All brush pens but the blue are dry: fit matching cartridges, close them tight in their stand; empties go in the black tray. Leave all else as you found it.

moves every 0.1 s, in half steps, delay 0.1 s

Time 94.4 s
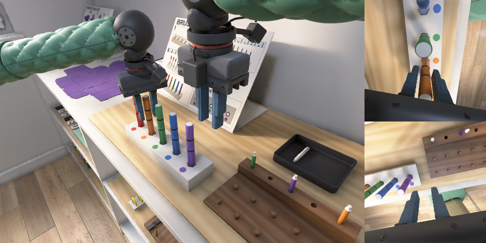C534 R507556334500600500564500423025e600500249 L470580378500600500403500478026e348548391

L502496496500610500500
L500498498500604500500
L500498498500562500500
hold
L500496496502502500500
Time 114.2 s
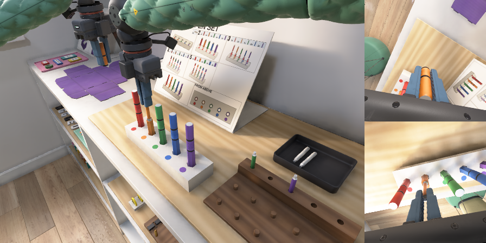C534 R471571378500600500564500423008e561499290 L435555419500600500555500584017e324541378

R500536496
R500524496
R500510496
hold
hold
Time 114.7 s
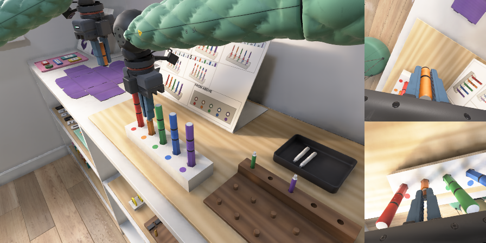C534 R471579378500600500564500423008e562502292 L435555419500600500555500584017e324541378

hold
R502496498500500500517
hold
hold
hold
hold
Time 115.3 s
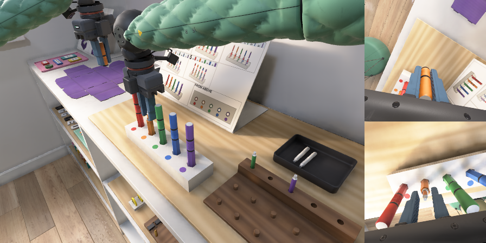C534 R471579378500600500564500423025e562502292 L435555419500600500555500584017e324541378

hold
R500484496
R500460496
R500432498e488476497
R500410498
R510406485
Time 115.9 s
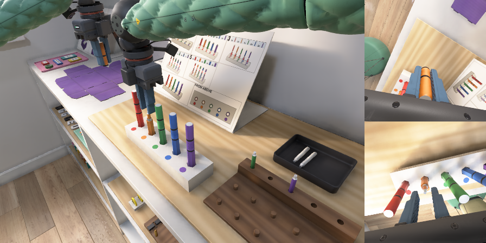C534 R471569378500600500564500423025e561496289 L435555419500600500555500583017e324541378

R530422463
R548450441 L511496487
R561478427e557490448 L527498469
R566496421500500500500e560496443 L541500449
R566500417e566504439 L553500432
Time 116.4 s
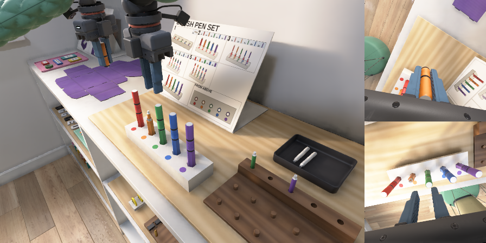C534 R482555364500600500564500423025e575489273 L439555415500600500555500583017e327540379

R564500419e562508439 L560498425
R566500419e562510435 L564500423
R566500417e561512431 L566502421
R564500417e557514430 L564500421
R564500419e555514428 L562502421e555486524
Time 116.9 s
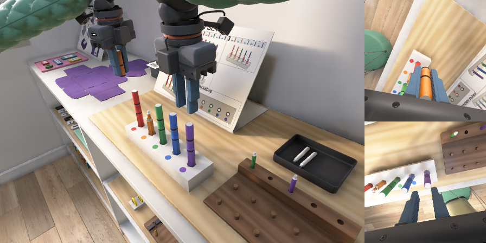C534 R502556340500600501564501423025e593490252 L458556393500600501555500584017e338537385

R564500421e552518424 L562508423e557486526
R557500430e545518433 L554514436
R544500445e533516448 L539522452
R527498467 L521518472
R508498485 L507510487
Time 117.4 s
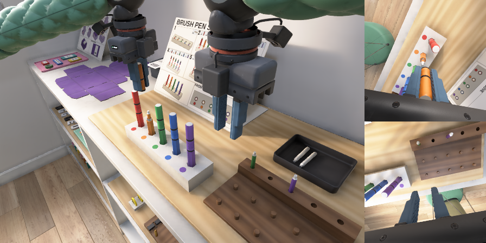C534 R515556324500600500564501423025e604493234 L470560378499600500555500584017e349535390

R500496496
L500496498
hold
R502498496
hold
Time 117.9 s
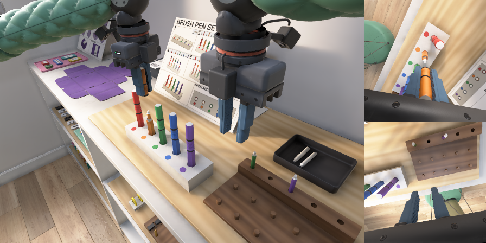C534 R516556324500600500564500423025e604493233 L471561378500600500555500583017e349535390

R502498496
hold
hold
hold
L500520496
L500544496
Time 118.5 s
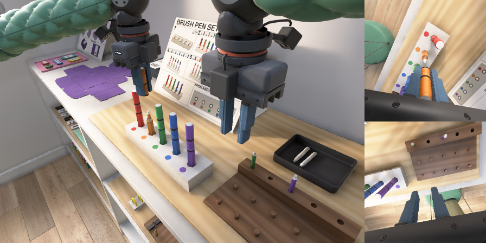C534 R516556324500600500564500423025e604493233 L471563378500600500555500583017e349536390

R500498498 L500554496
L500550498
L500546498
L500536496
L502518496
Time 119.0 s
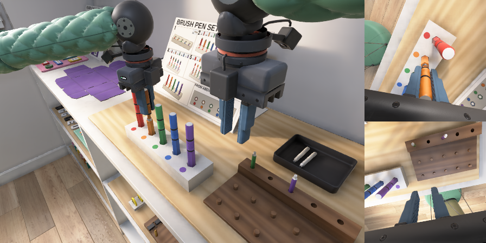C534 R516556324500600500564500423025e604493233 L471577378500600500555500583017e347541390

hold
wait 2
L500498498
L498500498
L500504498
L500506498
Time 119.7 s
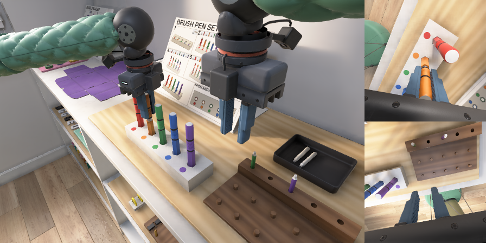C534 R516556324500600500564500423025e604493233 L471579378500600500555500584017e347542390

L500504496
hold
hold
L500498498500546500500e502500502
L500498498500592500500
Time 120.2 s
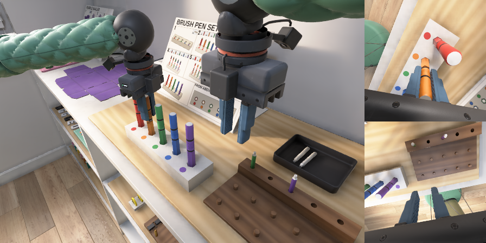C534 R516556324500600500564500423025e604493233 L470579378500600500559500581017e346542390

L500498498500608500500
L502498498500608500500e506506503
L502498498500610500500
L500498496502610500500
L500498496502610500500
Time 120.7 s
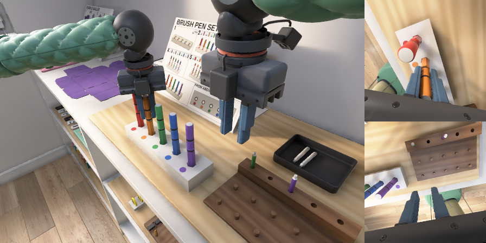C534 R516556324500600500564500423025e604493233 L471580378500600500600500491017e347544390

L500498498500610502500e511506505
L500498498500610502500
L500498498500608500500
L500498498502608500500e510510503
L500498498502608502500
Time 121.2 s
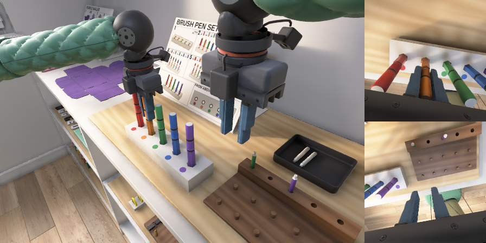C534 R516556324500600500564500423025e604492234 L471580378501600500531500405017e347545390

L500498498502608502500
L500498498500610500500e504506502
L500498498500610500500
L500498498502608502500
L500498498502610502500e511506505
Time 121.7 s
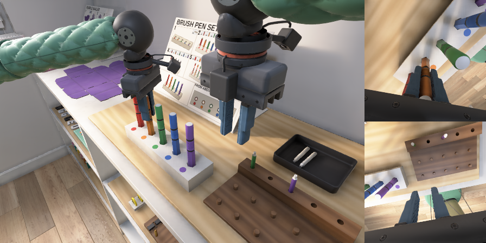C534 R516556324500600500564500423025e604493233 L471580378500600500434500425017e348547390

L500498498502610500500
L500498496502610500500
L500498498502608500500e508508503
Re501506506 L500498498500610502500
L500498498500608500500e504504502
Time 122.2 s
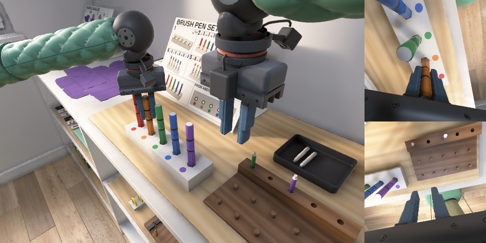C534 R516556324500600500564500423025e604492234 L471580378500600500402500520017e348549391

L500498498502608500500
L500498498502610500500
L500498498500608500500e510508503
L500498498500604502515
L500498498502564500509
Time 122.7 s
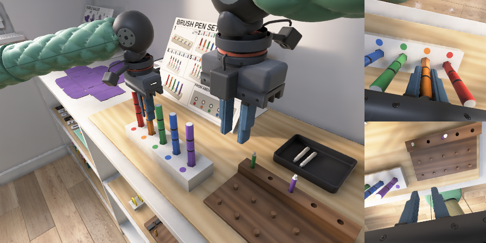C534 R516556324500600500564500423025e604492233 L471580378500600500465500594017e348550391

L500498498502522500500
hold
hold
L502496496500500500500
L500496496500492500500
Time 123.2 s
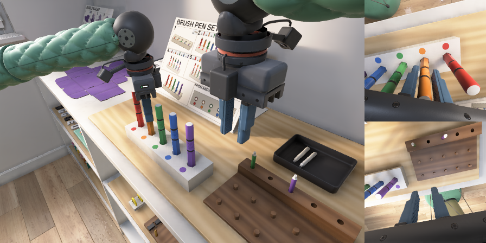C534 R516556324500600500564500423025e604492233 L471580378500600500475500597026e348550391

L500496496500454500500
L500496498500412500500e506496501
L500496498500394500500
Re501508506 L500496498500390500500e504494502
L502498496500390500500
